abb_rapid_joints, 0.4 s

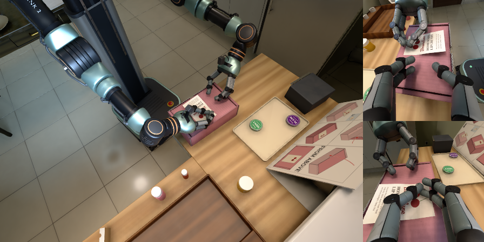R joints 36 -1 33 69 -69 -14, 618 -21 95, 21 88 -43, 97 -23 0, 0, tips 0 -8 144, 12 5 146, -12 -1 142. L joints 30 1 52 55 -83 -18, 578 60 100, 5 -80 -60, -98 9 -19, 34, tips 0 26 145, 12 -25 147, -12 -25 147. Torso joints 726. Base. Camera 861 -314 731, -41 28 -87, 71 69 -11
T_ROB_R: MoveAbsJ [36.1,-0.9,33.3,69.2,-69.0,-13.7], vmax, fine, tool0;
T_ROB_R: g_MoveTo 0.0;
T_ROB_R: Set_thumb [0.0,-8.5,143.8];
T_ROB_R: Set_index [11.5,5.2,145.7];
T_ROB_R: Set_middle [-11.5,-1.0,142.2];
T_ROB_L: MoveAbsJ [30.2,1.0,51.9,54.6,-83.2,-18.4], vmax, fine, tool0;
T_ROB_L: g_MoveTo 33.8;
T_ROB_L: Set_thumb [0.0,26.1,145.3];
T_ROB_L: Set_index [11.5,-24.9,147.0];
T_ROB_L: Set_middle [-11.5,-24.8,146.5];
Set_torso [725.8];
Set_base [0.0,0.0,0.0];

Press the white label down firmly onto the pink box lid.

T_ROB_R: MoveAbsJ [37.2,-0.6,30.4,69.3,-68.2,-15.2], vmax, fine, tool0;
T_ROB_R: Set_thumb [0.0,-8.2,144.0];
T_ROB_R: Set_index [11.5,5.0,145.6];
T_ROB_R: Set_middle [-11.5,7.7,146.1];
T_ROB_L: MoveAbsJ [32.2,0.9,46.4,54.3,-80.6,-21.2], vmax, fine, tool0;
T_ROB_L: g_MoveTo 34.0;
T_ROB_L: Set_thumb [0.0,26.2,145.2];
T_ROB_L: Set_index [11.5,-25.0,146.9];
T_ROB_L: Set_middle [-11.5,-24.9,146.4];
Set_base [0.1,0.1,0.0];
